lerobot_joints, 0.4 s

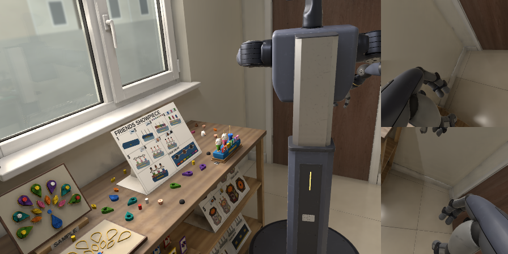R joints 60 59 -85 106 72 -38 -3, 498 -201 863, 0 0 -100, 65 76 0, 37, tips 15 21 124, 24 73 125, 6 73 125, -10 40 66, -21 40 59. L joints 78 16 -99 104 45 -101 122, 502 32 922, 0 0 -100, -84 -54 0, 38, tips 15 -21 124, 24 -73 125, 7 -73 125, -10 -40 66, -21 -39 59. Torso joints 734. Base. Camera -1250 103 1443, 89 29 -36, 27 -96 -10
{"right_j1.pos": 60.4, "right_j2.pos": 59.5, "right_j3.pos": -84.6, "right_j4.pos": 105.7, "right_j5.pos": 71.6, "right_j6.pos": -37.9, "right_j7.pos": -2.6, "right_grip.pos": 39, "right_thumb_x.pos": 15.4, "right_thumb_y.pos": 20.7, "right_thumb_z.pos": 124.2, "right_index_x.pos": 24.1, "right_index_y.pos": 73.4, "right_index_z.pos": 125.1, "right_middle_x.pos": 5.9, "right_middle_y.pos": 72.9, "right_middle_z.pos": 125.0, "right_ring_x.pos": -9.6, "right_ring_y.pos": 40.2, "right_ring_z.pos": 65.8, "right_little_x.pos": -21.1, "right_little_y.pos": 39.5, "right_little_z.pos": 59.3, "left_j1.pos": 78.5, "left_j2.pos": 15.8, "left_j3.pos": -98.6, "left_j4.pos": 103.7, "left_j5.pos": 44.9, "left_j6.pos": -101.4, "left_j7.pos": 121.6, "left_grip.pos": 39, "left_thumb_x.pos": 14.6, "left_thumb_y.pos": -20.6, "left_thumb_z.pos": 124.0, "left_index_x.pos": 23.6, "left_index_y.pos": -73.2, "left_index_z.pos": 125.1, "left_middle_x.pos": 6.9, "left_middle_y.pos": -73.1, "left_middle_z.pos": 125.3, "left_ring_x.pos": -9.8, "left_ring_y.pos": -40.1, "left_ring_z.pos": 66.2, "left_little_x.pos": -21.4, "left_little_y.pos": -38.5, "left_little_z.pos": 59.5, "t1.pos": 734.3, "forward.pos": 0.0, "left.pos": 0.0, "turn_left.pos": 0.0}

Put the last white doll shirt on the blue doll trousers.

{"right_j1.pos": 60.5, "right_j2.pos": 59.1, "right_j3.pos": -84.6, "right_j4.pos": 105.5, "right_j5.pos": 72.0, "right_j6.pos": -38.0, "right_j7.pos": -3.1, "right_grip.pos": 39, "right_thumb_x.pos": 15.5, "right_thumb_y.pos": 21.2, "right_thumb_z.pos": 124.2, "right_index_x.pos": 24.1, "right_index_y.pos": 73.5, "right_index_z.pos": 125.0, "right_middle_x.pos": 5.9, "right_middle_y.pos": 73.4, "right_middle_z.pos": 124.9, "right_ring_x.pos": -9.6, "right_ring_y.pos": 40.3, "right_ring_z.pos": 65.9, "right_little_x.pos": -20.9, "right_little_y.pos": 39.5, "right_little_z.pos": 59.4, "left_j1.pos": 78.4, "left_j2.pos": 16.2, "left_j3.pos": -98.6, "left_j4.pos": 104.1, "left_j5.pos": 44.8, "left_j6.pos": -101.3, "left_j7.pos": 121.6, "left_grip.pos": 39, "left_thumb_x.pos": 14.7, "left_thumb_y.pos": -20.4, "left_thumb_z.pos": 124.0, "left_index_x.pos": 23.5, "left_index_y.pos": -72.4, "left_index_z.pos": 125.0, "left_middle_x.pos": 6.9, "left_middle_y.pos": -73.3, "left_middle_z.pos": 125.2, "left_ring_x.pos": -9.9, "left_ring_y.pos": -40.1, "left_ring_z.pos": 66.0, "left_little_x.pos": -20.8, "left_little_y.pos": -38.6, "left_little_z.pos": 58.9, "t1.pos": 734.3, "forward.pos": 0.1, "left.pos": 0.0, "turn_left.pos": 9.8}
